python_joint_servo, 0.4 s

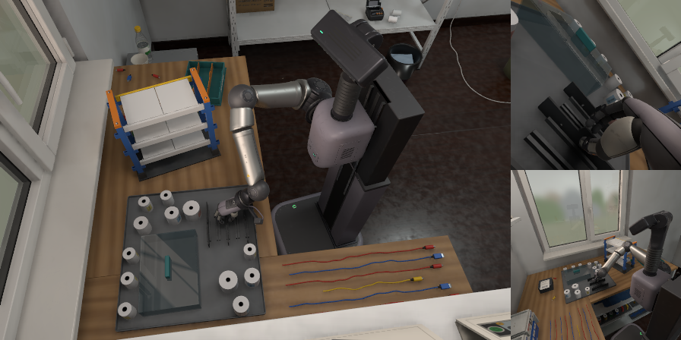R joints 112 -1 56 104 -118 -72 124, 470 102 55, 10 -1 -99, 98 -18 11, 14, tips 12 26 105, 20 52 105, 5 53 105, -9 34 55. Torso joints 704. Base. Camera 523 646 1207, -15 -52 -84, -96 28 0
arm.servo_j([1.953, -0.012, 0.983, 1.812, -2.052, -1.249, 2.169])
arm.gripper.move(0.014)
arm.move_thumb(0.012, 0.026, 0.105)
arm.move_index(0.020, 0.052, 0.105)
arm.move_middle(0.005, 0.053, 0.105)
arm.move_ring(-0.009, 0.034, 0.055)
torso.move(0.704)
base.move(0.000, 0.000, 0.000)

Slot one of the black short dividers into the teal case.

arm.servo_j([1.949, -0.012, 0.979, 1.809, -2.055, -1.247, 2.169])
arm.gripper.move(0.000)
arm.move_thumb(0.013, 0.034, 0.105)
arm.move_index(0.020, 0.043, 0.105)
arm.move_middle(0.005, 0.045, 0.105)
arm.move_ring(-0.009, 0.034, 0.056)
